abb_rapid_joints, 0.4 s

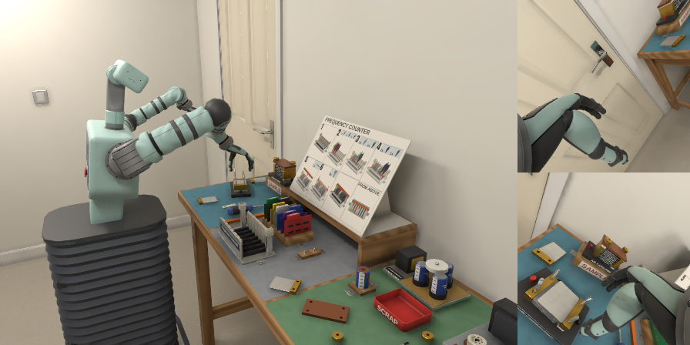R joints 121 34 -103 100 -132 88 -91, 527 -3 121, 2 3 -100, 95 -32 1, 66, tips 13 0 104, 18 79 105, 3 79 105. L joints 27 83 10 85 114 -94 21, 504 527 193, 0 0 -100, -99 16 0, 66, tips 13 0 105, 18 -79 105, 3 -79 105. Torso joints 211. Base. Camera -32 -1484 658, 38 87 -33, 91 -41 -2
T_ROB_R: MoveAbsJ [121.3,34.1,-102.8,100.5,-132.1,88.1,-90.5], vmax, fine, tool0;
T_ROB_R: g_MoveTo 65.9;
T_ROB_R: Set_thumb [12.9,0.1,104.5];
T_ROB_R: Set_index [18.1,78.6,105.4];
T_ROB_R: Set_middle [3.0,78.6,105.5];
T_ROB_L: MoveAbsJ [27.2,83.1,9.6,85.1,113.8,-93.8,20.9], vmax, fine, tool0;
T_ROB_L: g_MoveTo 66.1;
T_ROB_L: Set_thumb [12.6,-0.1,104.7];
T_ROB_L: Set_index [17.7,-78.8,105.4];
T_ROB_L: Set_middle [3.4,-78.9,105.1];
Set_torso [210.6];
Set_base [0.0,0.0,0.0];

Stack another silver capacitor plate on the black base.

T_ROB_R: MoveAbsJ [122.9,47.1,-106.3,105.4,-130.9,95.9,-88.2], vmax, fine, tool0;
T_ROB_R: g_MoveTo 66.0;
T_ROB_R: Set_thumb [13.0,0.3,104.5];
T_ROB_R: Set_index [18.0,78.5,105.4];
T_ROB_R: Set_middle [3.0,78.5,105.5];
T_ROB_L: MoveAbsJ [27.3,83.1,9.6,85.0,113.8,-93.9,20.9], vmax, fine, tool0;
T_ROB_L: g_MoveTo 66.4;
T_ROB_L: Set_thumb [12.6,0.2,104.6];
T_ROB_L: Set_index [17.7,-79.0,105.4];
T_ROB_L: Set_middle [3.3,-79.1,105.1];
Set_base [0.1,0.0,0.0];
